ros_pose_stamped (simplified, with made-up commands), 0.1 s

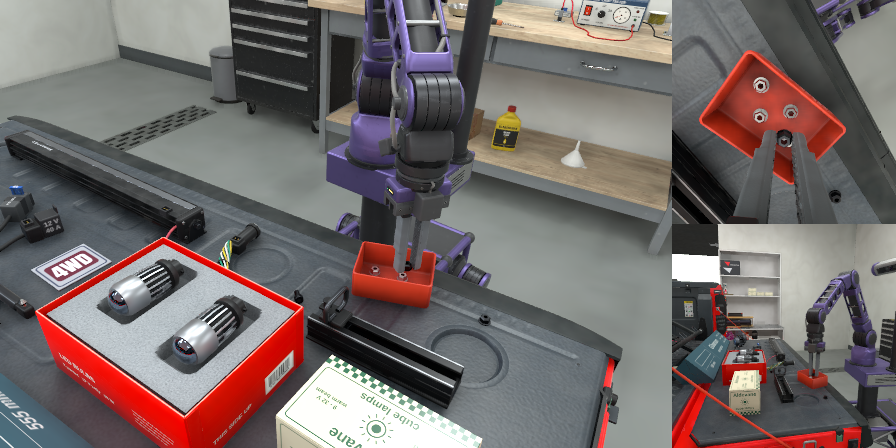R 397 296 924, 0 0 -100, -84 54 0, 15. Camera 936 556 1376, -67 -49 -55, -61 79 3
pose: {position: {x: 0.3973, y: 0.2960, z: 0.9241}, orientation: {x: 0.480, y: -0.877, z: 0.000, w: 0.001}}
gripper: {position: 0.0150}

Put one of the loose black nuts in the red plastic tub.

pose: {position: {x: 0.3977, y: 0.2970, z: 0.9021}, orientation: {x: 0.489, y: -0.872, z: 0.000, w: 0.001}}
gripper: {position: 0.0000}
